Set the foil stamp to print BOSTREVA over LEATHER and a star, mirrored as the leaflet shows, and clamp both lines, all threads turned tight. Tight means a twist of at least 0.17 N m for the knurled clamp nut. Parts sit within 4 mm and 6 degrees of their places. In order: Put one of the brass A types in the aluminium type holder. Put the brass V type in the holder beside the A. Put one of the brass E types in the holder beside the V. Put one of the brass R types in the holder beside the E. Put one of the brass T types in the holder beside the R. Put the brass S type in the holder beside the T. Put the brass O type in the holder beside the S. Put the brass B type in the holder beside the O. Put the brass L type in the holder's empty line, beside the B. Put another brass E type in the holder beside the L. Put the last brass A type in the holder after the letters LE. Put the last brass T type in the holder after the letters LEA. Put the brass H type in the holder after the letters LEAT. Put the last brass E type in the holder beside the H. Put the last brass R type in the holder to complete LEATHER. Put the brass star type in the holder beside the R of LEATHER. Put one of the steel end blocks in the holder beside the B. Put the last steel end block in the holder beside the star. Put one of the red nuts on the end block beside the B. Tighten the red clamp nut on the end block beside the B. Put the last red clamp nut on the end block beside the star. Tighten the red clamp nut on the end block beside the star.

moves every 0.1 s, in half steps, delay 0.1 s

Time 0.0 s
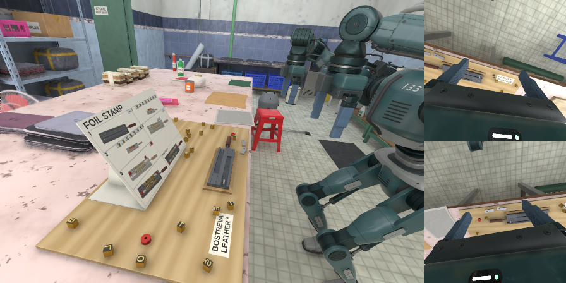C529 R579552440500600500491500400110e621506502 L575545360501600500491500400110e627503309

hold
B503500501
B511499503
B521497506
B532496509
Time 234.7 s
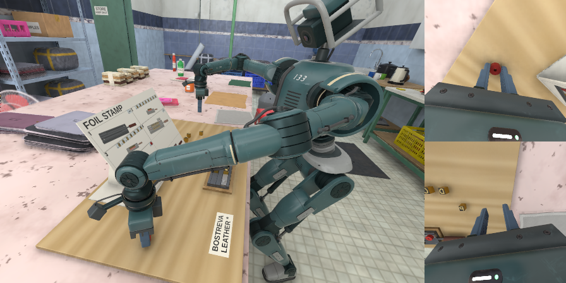C529 R489594508500600500492500600032e546531556 L465614327500600500469500595023e537537330

L514448512500498500500
L529438530500494500500
L554450556500484500500
L575472575501472498500
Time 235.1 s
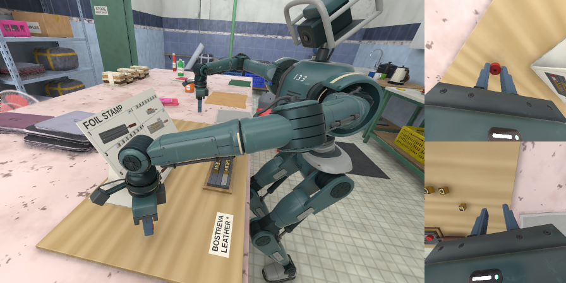C529 R489594508500600500492500600032e546531556 L472603334499600499464500593023e544528323

L585488585503460499500
L588496589503452499500e540486470
L589500590503448499500
L589502590501444498500
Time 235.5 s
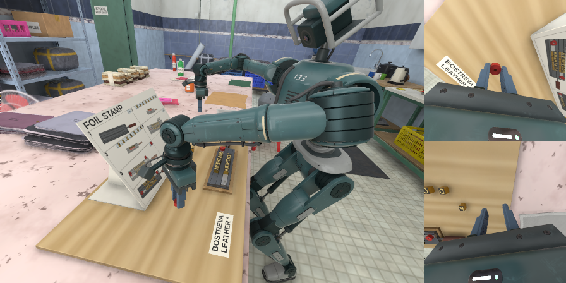C529 R489594508501600500492500600032e546531556 L491601352499600499435500576023e553523317

L588502591501444498500
L589504590504446498500
L583504584504448498500
L573504574501454498500
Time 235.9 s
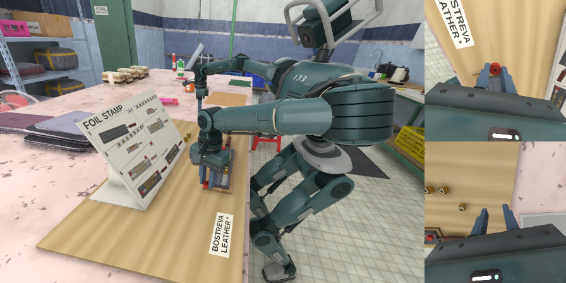C529 R489594508500600500492500600032e546531556 L508602369500600500412500548023e554521316

L554504556501466498500e485488514
L533502535501478498500
L516502516501490498500
hold
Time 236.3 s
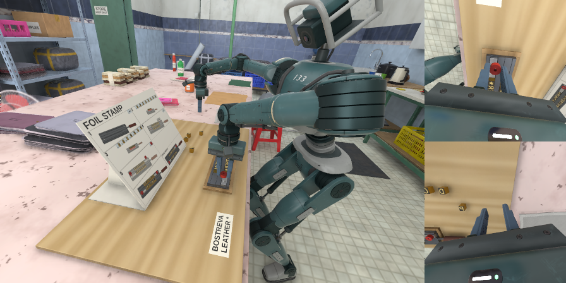C529 R489594508500600500492500600032e546531556 L518602379500600499404500527023e552519319

hold
hold
L500508500
L500516500499500502500
L497518501
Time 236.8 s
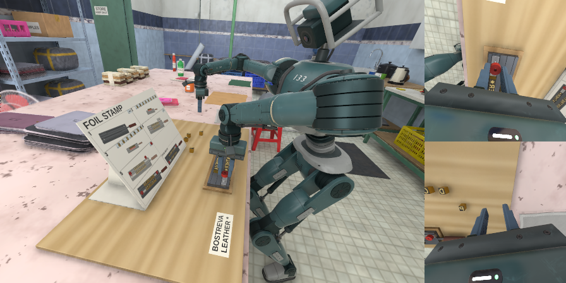C529 R489594508500600500492500600032e546531556 L518604379500600499404500527023e551520319

L499516502
L500514500
L501512498
L500510500
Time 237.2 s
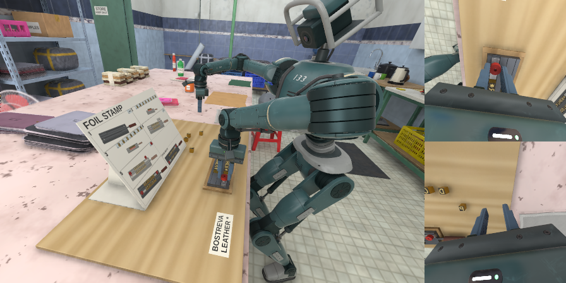C529 R489594508500600500492500600032e546531556 L518607380500600499404500527023e550522319

L500510500e500512496
L500508500e501518494
Le501516494
hold
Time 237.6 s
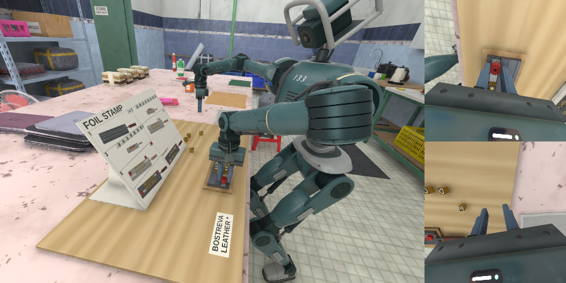C529 R489594508500600500492500600032e546531556 L518609380500600499404500527023e550525319

L498502499
hold
hold
L500502500502524501500
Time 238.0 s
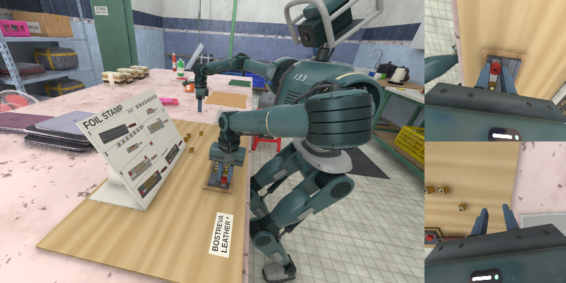C529 R489594508500600500492500600032e546531556 L518609380500600499404500527023e550525318

L500502500500552500500
L500502500499582502500
L499502502499606502500e500496500
L499502502500616500500
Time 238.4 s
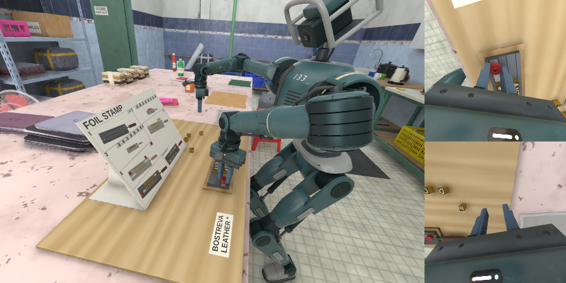C529 R489594508500600500492500600032e546531556 L518609380499600499434500575023e550525318

L499502502500618500500
L499500502499618502500e503496499
L499500502499620502500
L499500502499618502500
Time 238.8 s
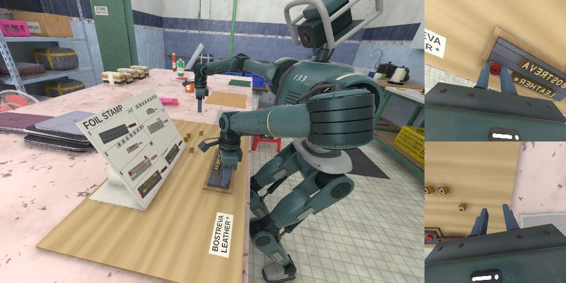C529 R489594508500600500492500600032e546531556 L518609380499600500528500596023e551525318

L499500502500618500500e500498500
L499500502500618500500
L499500502499618502500
L500500500499618502500e500498500
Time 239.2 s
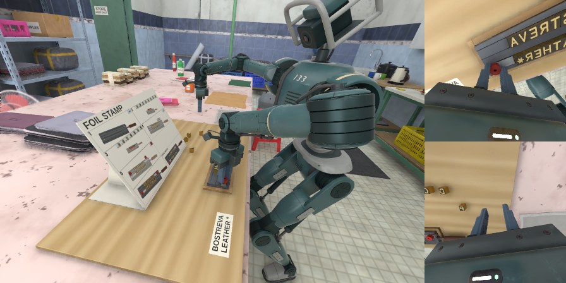C529 R489594508500600500492500600032e546531556 L518609380500600501587500549022e551525318

L500500500499618502500
L500500500499618502500
L500500500499618502500e498500503
L499500502499618502500
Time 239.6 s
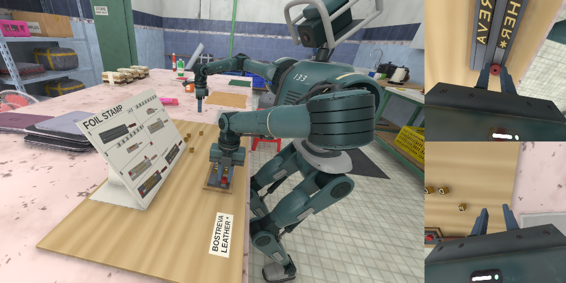C529 R489594508500600500492500600032e546531556 L518609380500600501593500464022e551524318

L499500502499618502500
L500500500499618502500e497498505
L500500500499618502500
L497500501499618502500
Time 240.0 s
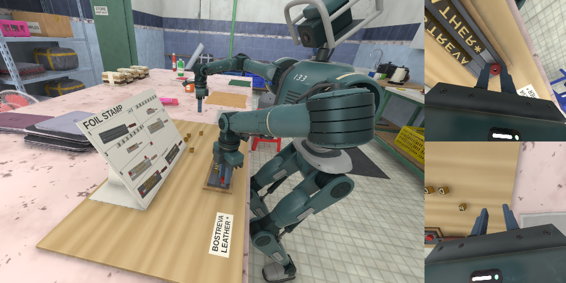C529 R489594508500600500492500600032e546531556 L518609380500600501520501402022e551524318

L497500501497616501500e494500506
L497500501497618501500
L499500502499614502500e498496503
L499500502499592502500
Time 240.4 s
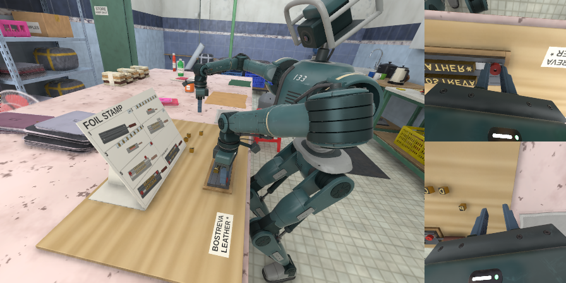C529 R489594508500600500492500600032e546531556 L518609379500600500447500415022e550524319

L499500502499568502500
L499500502499538502500
hold
hold
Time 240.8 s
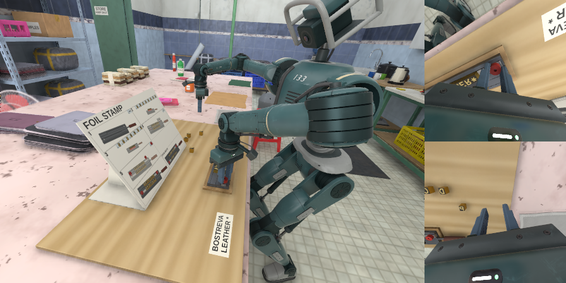C529 R489594508500600500492500600032e546531556 L518609379500600500423500437022e550524319

L499500502500500500510
L499500502500500500509
hold
hold
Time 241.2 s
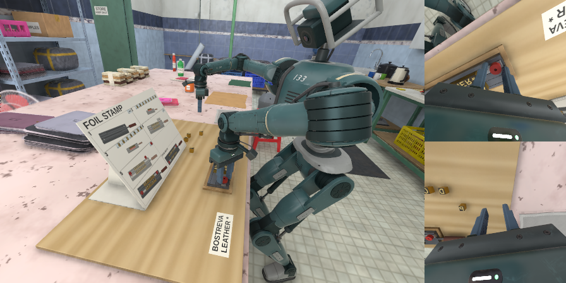C529 R489594508500600500492500600032e546531556 L518609380500600500422500437031e550524319

L500500500500494500500
L500500500500474500500
L500500500500450500500
L500500500500420500500e500496500
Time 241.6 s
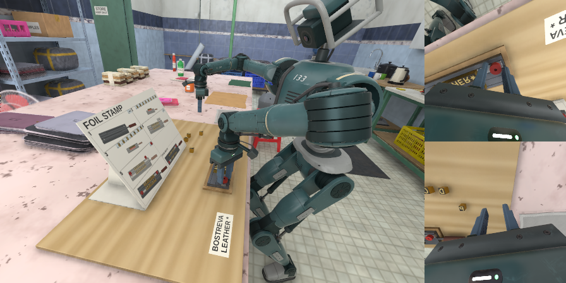C529 R489594508500600500492500600032e546531556 L518609380500600500442500418031e550524319

L500500500500394500500
L500500500501384498500
L500500500503382499500e505498496
L500500500502382501500
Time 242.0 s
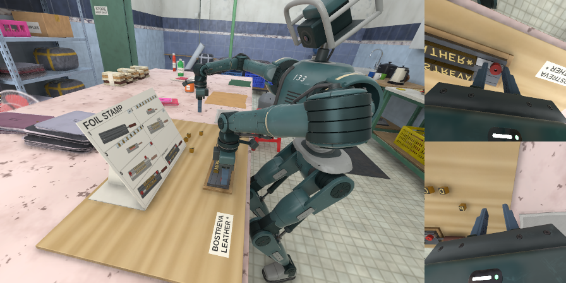C529 R489594508500600500492500600032e546531556 L518609380500600501525501403031e550524319

L500500500500384500500
L500500500501382498500e500500500
L498500499503382499500
L500500500502384501500
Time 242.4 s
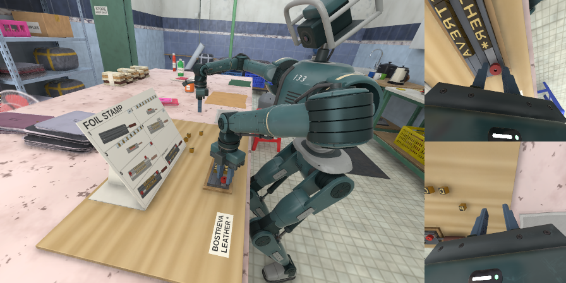C529 R489594508500600500492500600032e546531556 L518609380500600501591501458031e551524318

L500500500500384500500e500498500
L500498500501382498500
L500500500501382498500
L500500500501382498500e500498500
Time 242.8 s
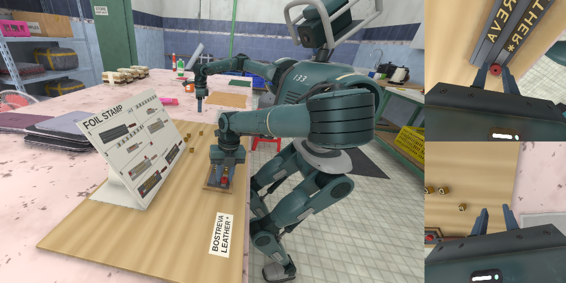C529 R489594508500600500492500600032e546531556 L518609380500600501594500533031e551525318

L500500500502382501500
L500500500500382500500
L500500500501382498500e497500501
L500500500500384500500
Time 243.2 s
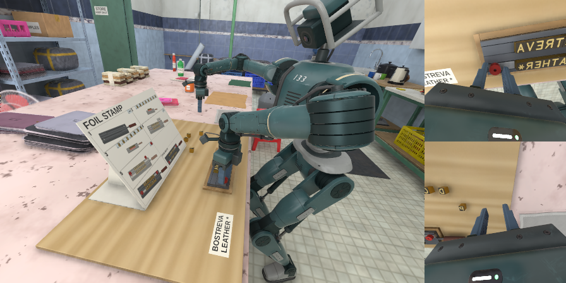C529 R489593508500600500492500600032e546531556 L518609380499600500523500597031e551525318

L500500500500384500500e500496500
L500500500503382499500
L500498500503382499500
L500500500500384500500e496498502
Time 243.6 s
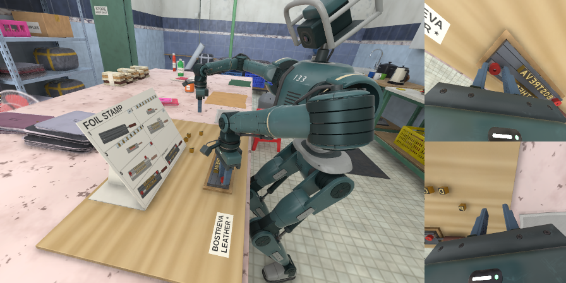C529 R489594508500600500492500600032e546531556 L518609380499600500439499579031e551525318

L500502500500382500500
L500500500501382498500e500496500
L501500498501386498500
L500500500500408500500
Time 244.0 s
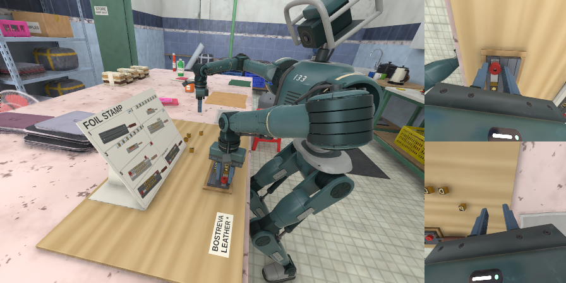C529 R489594508500600500492500600032e546531556 L518609379500600499401500515031e550525318

L499500502500434500484
L500500500501464498500
hold
hold
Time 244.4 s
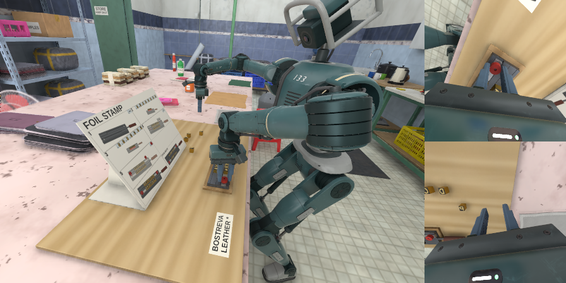C529 R489594508500600500492500600032e546531556 L518609380500600500401500484024e550526318

hold
hold
L500500500499524502500
L500500500499552502500e499494502
L498500499500582500500
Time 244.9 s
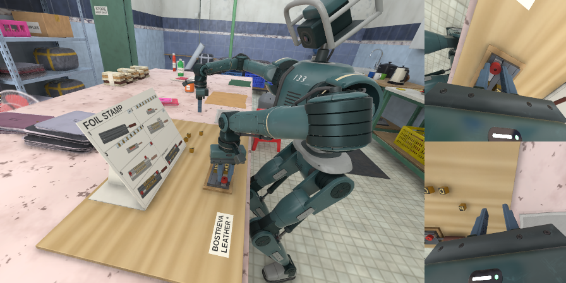C529 R489594508500600500492500600032e546531556 L518609380500600500401500510024e550525318

L498500499500606500500
L498500499499616502500e499498502
L498500499499618502500
L497500501499618502500
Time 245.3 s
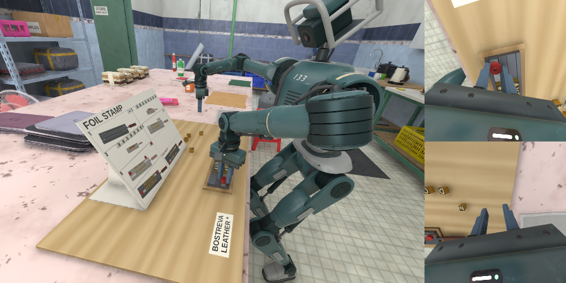C529 R489594508500600500492500600032e546531556 L518609380500600500444500583024e550525318

L497500501499618502500e499498502
L497500501499616502500
L497500501499618502500
L497500501501618503500e502496501
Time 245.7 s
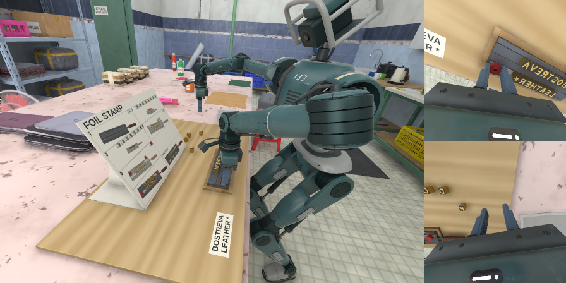C529 R489594508500600500492500600032e546531556 L518609379500600500528500596024e551525318

L497500501501618503500
L499500502499618502500
L499500502499618502500
L499500502499618502500e499496502
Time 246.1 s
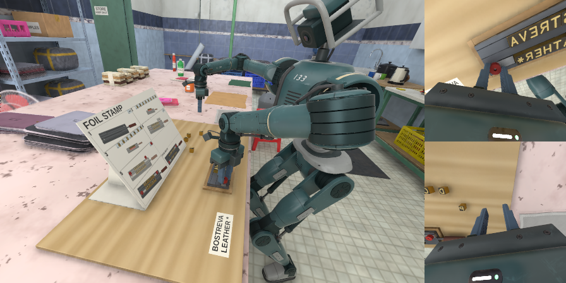C529 R489594508500600500492500600032e546531556 L518609379500600501592500539023e551525318

L499500502499618502500
L499500502500618500500
L499500502500616500500e499498502
L499500502499616502490
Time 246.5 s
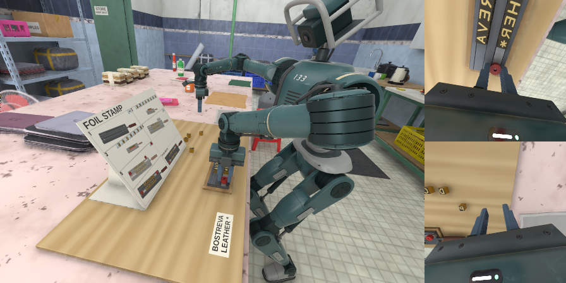C529 R489594508500600500492500600032e546531556 L518609380500600501593500464023e551524318

L499500502499618502500
L500500500499620502500e499498502
L498500499499618502500
L497500501499616502500
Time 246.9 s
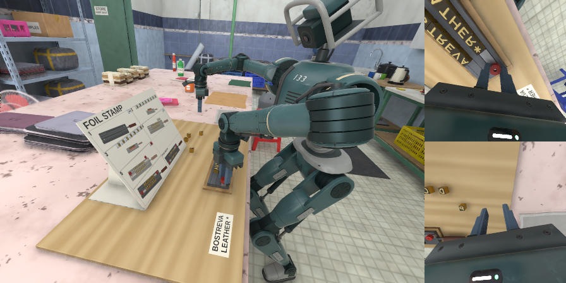C529 R489594508500600500492500600032e546531556 L518609380501600500530500405023e551524319

L497500501499618502500e495500504
L497500501499618502500
L497500501499614502500
L497500501499594502500e497500505
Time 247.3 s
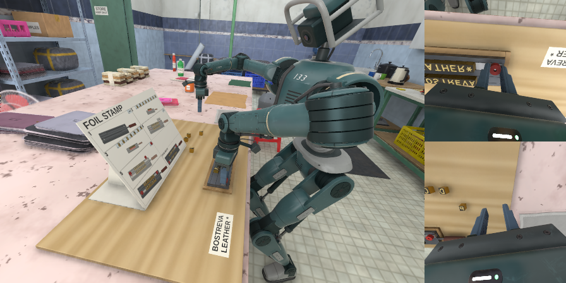C529 R489594508500600500492500600032e546531556 L518609379501600500446500416022e550524318

L497500501499566502500
L499500502499536502500
hold
hold
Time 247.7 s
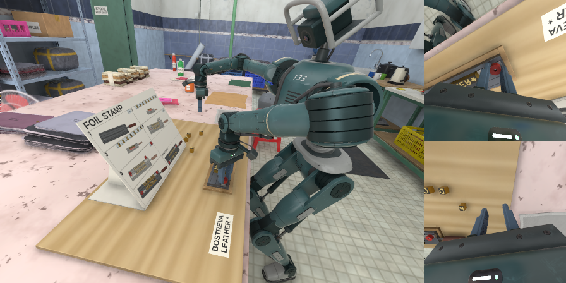C529 R489594508500600500492500600032e546531556 L518609379500600500423500437022e550524319

L498500503500500500510
L498500503500500500509
L500502500
hold
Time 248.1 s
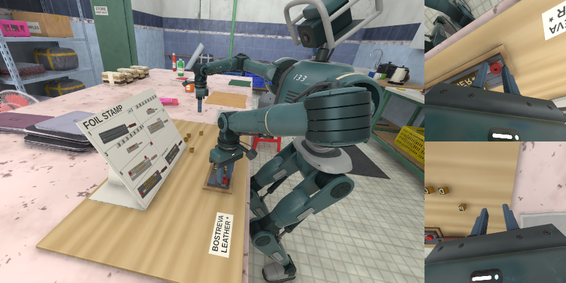C529 R489594508500600500492500600032e546531556 L518609380500600500423500437031e550524319

L501500498500496500500
L500500500500474500500
L500500500500448500500
L500500500500418500500e499496502
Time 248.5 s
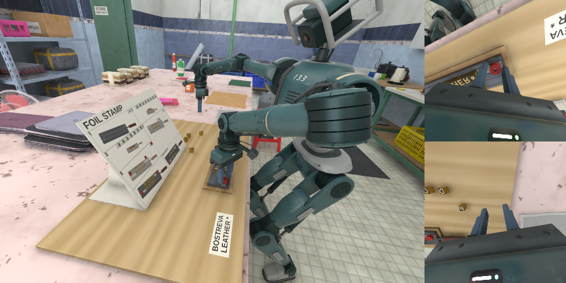C529 R489594508500600500492500600032e546531556 L518609380500600500443500418031e550525319

L500500500500396500500
L500500500503386499500
L500500500503382499500e504500498
L500500500500382500500
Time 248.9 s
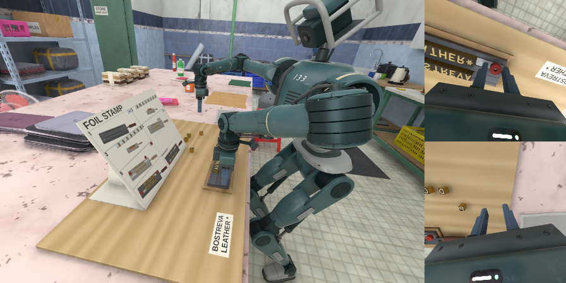C529 R489594508500600500492500600032e546531556 L518609380501600501514501401031e550524318

L499500502500384500500
L500500500503384499500e504500498
L500500500503382499500
L500500500501382498500
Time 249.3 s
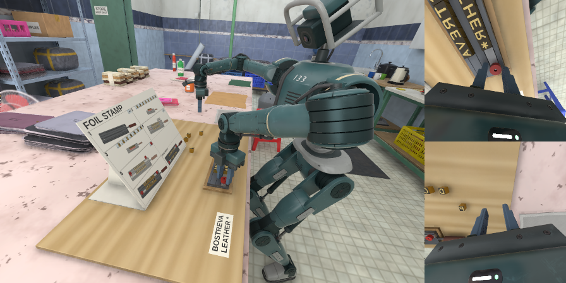C529 R489594508500600500492500600032e546531556 L518609380500600501585501448031e551524318

L500500500501382498500e501496498
L500500500500382500500
L500500500500382500500
L500500500501384498500e500502500
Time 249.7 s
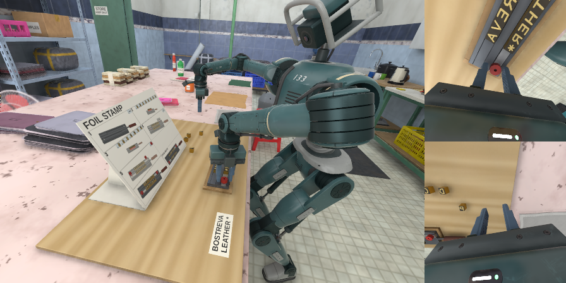C529 R489594508500600500492500600032e546531556 L518609380500600501594500534031e551525318

L500500500502382501500
L500500500500382500500
L500500500501384498500e500496500
L500500500501382498500
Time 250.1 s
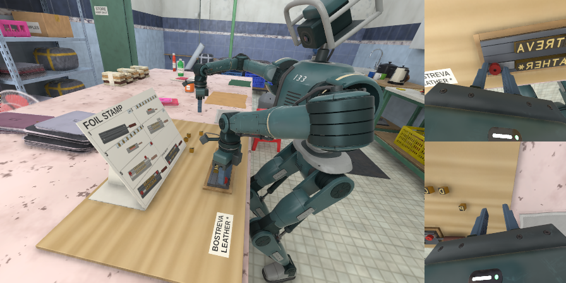C529 R489594508500600500492500600032e546531556 L518609380499600501534500594031e551525318

L500500500500382500500
L500500500500384500500e498500499
L500500500502384501500
L500500500502382501500e499498502
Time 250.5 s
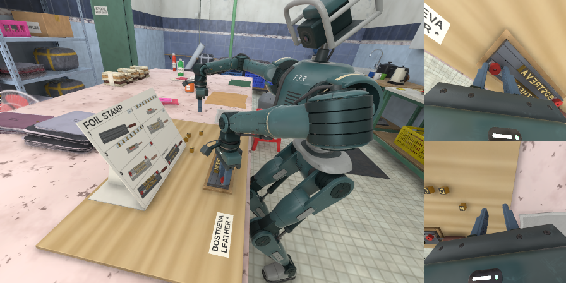C529 R489594508500600500492500600032e546531556 L518609380499600500449499586031e551525318

L500500500501382498500
L500500500501382498500
L500500500501386498500e501498498
L500500500500406500500
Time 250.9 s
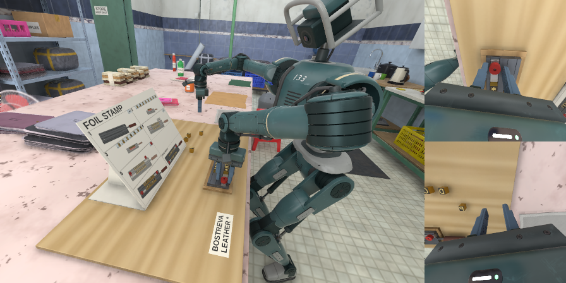C529 R489594508500600500492500600032e546531556 L518609380500600500401500515031e550525318

L500500500500434500484
L500500500500466500500
L500500500500488500500
hold
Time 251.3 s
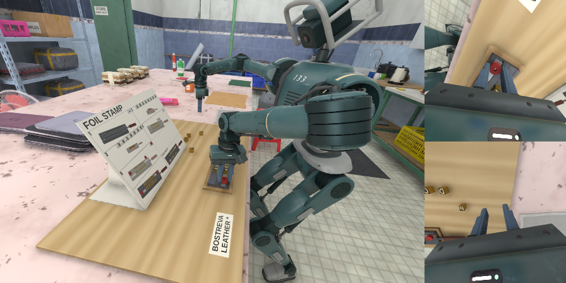C529 R489594508500600500492500600032e546531556 L518609380500600499401500483024e550525318

hold
hold
L500500500500526500500
L500500500500554500500
L500500500500582500500e500496500
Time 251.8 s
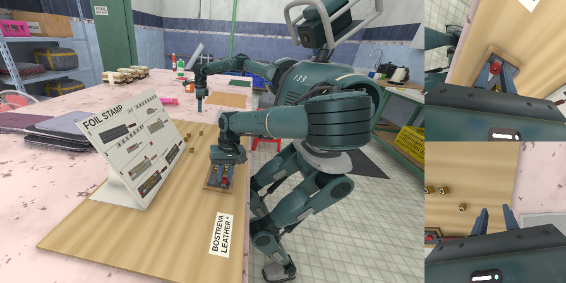C529 R489594508500600500492500600032e546531556 L518609380500600499400500497024e550526318

L500500500500604500500
L498500499499616502500
L498500499499618502500e503498499
L497500501499618502500
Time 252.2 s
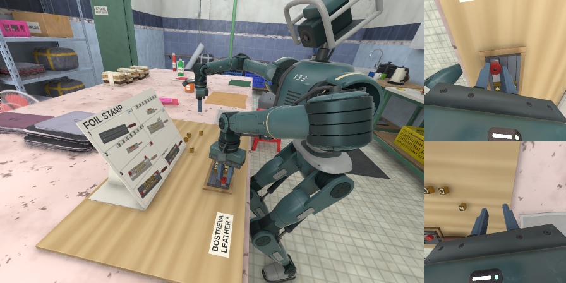C529 R489594508500600500492500600032e546531556 L518609380500600500435500576024e551525318

L497500501499618502500
L497500501499616502500e501494498
L497500501499618502500
L497500501499618502500
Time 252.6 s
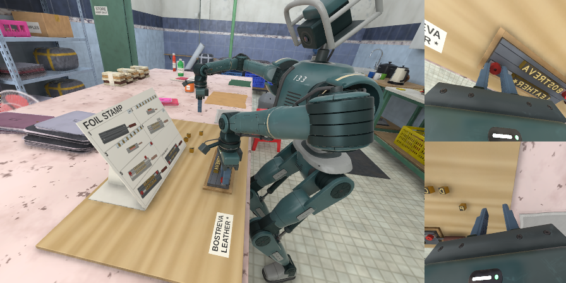C529 R489593508500600500492500600032e546531556 L518609380500600500506500600024e551525318

L499500502499618502500e500498500
L499500502499618502500
L499500502499618502500
L499500502499618502500e499496502
